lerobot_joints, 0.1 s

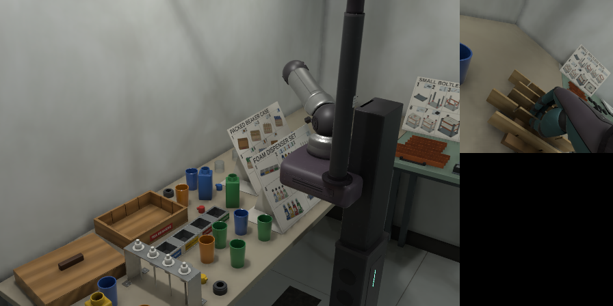R joints 37 79 -36 77 -22 -6 74, 348 -581 61, 1 -12 -99, 8 -99 12, 0, tips 15 39 124, 24 54 126, 7 54 125, -10 40 65, -21 39 58. Torso joints 880. Base. Camera -637 1313 1026, 59 -69 -43, -76 -65 0
{"j1.pos": 36.7, "j2.pos": 79.4, "j3.pos": -35.8, "j4.pos": 76.8, "j5.pos": -22.5, "j6.pos": -5.9, "j7.pos": 74.2, "grip.pos": 0, "thumb_x.pos": 15.1, "thumb_y.pos": 39.4, "thumb_z.pos": 124.2, "index_x.pos": 24.0, "index_y.pos": 54.2, "index_z.pos": 125.6, "middle_x.pos": 6.5, "middle_y.pos": 54.2, "middle_z.pos": 125.1, "ring_x.pos": -9.9, "ring_y.pos": 39.9, "ring_z.pos": 64.6, "little_x.pos": -21.3, "little_y.pos": 39.4, "little_z.pos": 58.1, "t1.pos": 879.8, "forward.pos": 0.0, "left.pos": 0.0, "turn_left.pos": 0.0}

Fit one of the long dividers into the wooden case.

{"j1.pos": 36.6, "j2.pos": 78.6, "j3.pos": -35.8, "j4.pos": 77.5, "j5.pos": -22.7, "j6.pos": -5.9, "j7.pos": 74.0, "grip.pos": 0, "thumb_x.pos": 17.1, "thumb_y.pos": 56.3, "thumb_z.pos": 117.6, "index_x.pos": 22.1, "index_y.pos": 46.1, "index_z.pos": 122.7, "middle_x.pos": 5.2, "middle_y.pos": 46.3, "middle_z.pos": 121.4, "ring_x.pos": -9.9, "ring_y.pos": 39.9, "ring_z.pos": 61.6, "little_x.pos": -20.3, "little_y.pos": 39.4, "little_z.pos": 55.1, "t1.pos": 879.8, "forward.pos": -0.1, "left.pos": 0.0, "turn_left.pos": 0.0}
